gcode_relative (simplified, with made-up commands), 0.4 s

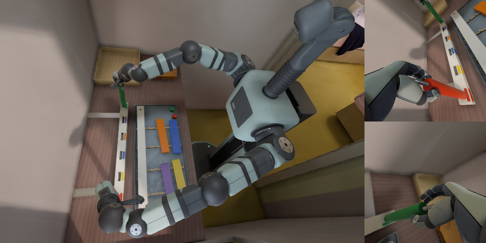R 669 -251 1004, 0 0 -100, 55 -84 0, 37, tips 13 14 104, 20 64 105, 5 64 105, -9 34 55. L 667 278 1003, 1 0 -100, -49 87 -1, 24, tips 18 -19 104, 20 -57 106, 5 -55 106, -9 -37 47. Base. Camera 546 391 1727, -22 -49 -84, -98 11 19

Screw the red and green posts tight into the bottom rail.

T1 G91 G1 X0.0 Y0.0 Z0.0 A0.0 B0.0 C0.0 S37.4
T2 G91 G1 X-0.1 Y-1.9 Z0.6 A0.1 B0.0 C18.1 S40.0
T2 M100 (thumb) -4.7 7.8 -0.2
T2 M100 (index) -0.1 -7.2 0.0
T2 M100 (middle) 0.0 -11.9 -0.3
T2 M100 (ring) 0.0 1.0 4.1
